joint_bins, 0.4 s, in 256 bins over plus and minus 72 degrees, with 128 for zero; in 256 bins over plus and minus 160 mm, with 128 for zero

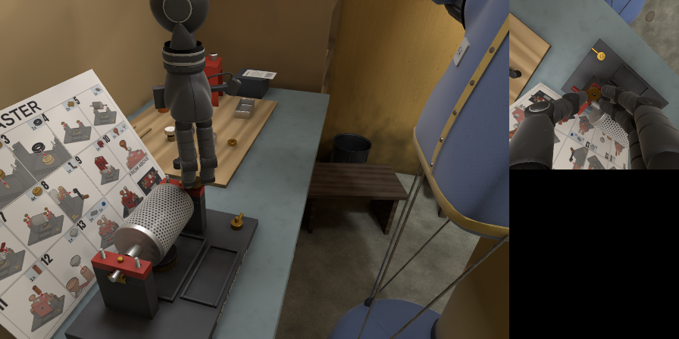R joints 118 2 -108 107 -66 21 75, 606 188 958, 0 0 -100, -51 86 0, 21, tips 0 -23 176, 15 21 178, -15 21 178. Torso joints 605. Camera 420 673 1293, 13 -83 -55, -98 -18 3

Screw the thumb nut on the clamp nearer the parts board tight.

132 127 123 128 135 130 59 36 128 128 128 128 128 128 128 128 128 128
